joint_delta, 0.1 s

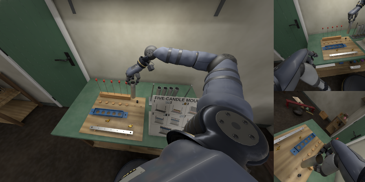R joints 91 72 -92 105 110 -57 -34, 501 -282 280, 0 0 -100, 49 87 0, 16, tips 15 25 124, 16 68 125, 7 45 63, -10 43 56, -22 42 51. L joints 1 66 21 111 107 -86 1, 401 341 332, -25 -43 -87, -87 50 0, 72, tips 15 12 123, 16 -105 124, 6 -43 74, -10 -40 66, -22 -39 60. Torso joints 759. Base. Head -35 47. Camera 116 -45 690, 56 -39 -73, -57 -82 0

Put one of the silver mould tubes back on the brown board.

R452428493449493537458485t502520494i502480494m500500500r500499500l500500500 L500500501500500500500499t500500500i500500500m500500500r500500500l500500500 B500500500
